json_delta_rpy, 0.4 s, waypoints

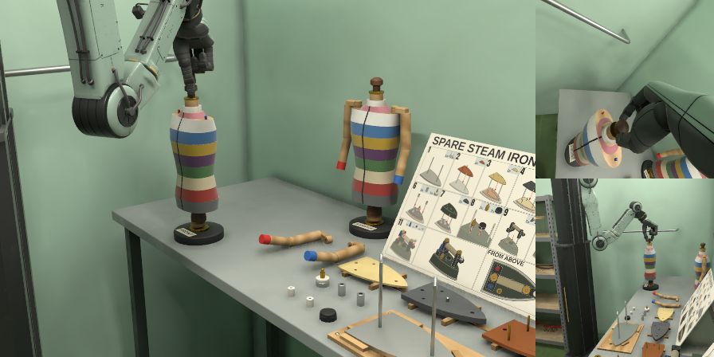R 322 336 376, 1 -1 -100, 40 92 0, 13, tips 15 33 149, 24 75 150, 8 54 85, -14 50 75. Base. Camera 43 -1259 598, 27 93 -27, 96 -28 -2

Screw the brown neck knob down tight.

{"arm": {"position": {"x": -0.5, "y": -0.4, "z": 0.1}, "grip": 0.17, "thumb": {"thumb_x": 3.7, "thumb_y": -5.2, "thumb_z": -0.1}, "index": {"index_x": -3.0, "index_y": 5.4, "index_z": 0.1}, "middle": {"middle_x": 0.0, "middle_y": -0.1, "middle_z": -0.4}, "ring": {"ring_x": 0.0, "ring_y": 0.0, "ring_z": 0.1}}}
